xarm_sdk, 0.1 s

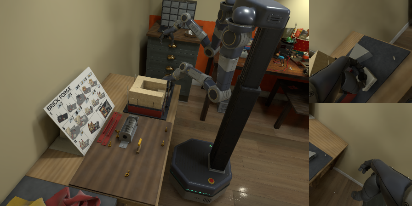R 461 -384 263, 0 0 -100, 100 0 0, 64, tips 15 7 125, 24 86 125, 6 86 125, -10 40 66, -21 39 59. L 381 -57 54, 0 0 -100, -97 26 0, 19, tips 15 -31 124, 24 -65 125, 6 -64 125, -10 -43 56, -22 -42 51. Base. Camera 277 1178 832, 12 -80 -59, -98 -20 8
right.set_servo_cartesian([460.5, -384.1, 262.8, 179.8, 0.2, 89.8])
right.set_gripper_position(565)
right.move_thumb(15.1, 7.3, 124.5)
right.move_index(24.0, 86.0, 125.4)
right.move_middle(5.8, 86.3, 125.3)
right.move_ring(-9.6, 40.3, 65.9)
right.move_little(-21.4, 38.9, 59.5)
left.set_servo_cartesian([380.7, -56.9, 53.9, -179.9, 0.1, -105.0])
left.set_gripper_position(168)
left.move_thumb(14.6, -30.5, 124.0)
left.move_index(23.8, -65.3, 124.6)
left.move_middle(6.5, -63.8, 125.2)
left.move_ring(-10.4, -43.0, 55.8)
left.move_little(-22.0, -41.8, 50.8)
base.move(0.0, 0.0, 0.0)

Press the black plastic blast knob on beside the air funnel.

right.set_servo_cartesian([460.0, -383.9, 263.3, 179.8, 0.2, 89.8])
right.set_gripper_position(568)
right.move_thumb(15.4, 7.2, 124.1)
right.move_index(23.9, 85.8, 125.3)
right.move_middle(5.8, 86.2, 125.2)
right.move_ring(-9.8, 40.1, 65.5)
right.move_little(-21.2, 38.9, 58.9)
left.set_servo_cartesian([380.5, -57.0, 56.3, -179.9, 0.1, -105.0])
left.set_gripper_position(43)
left.move_thumb(15.6, -35.6, 123.0)
left.move_index(23.9, -62.4, 123.7)
left.move_middle(6.5, -60.9, 124.3)
left.move_ring(-10.2, -42.6, 55.9)
left.move_little(-21.4, -41.0, 51.4)
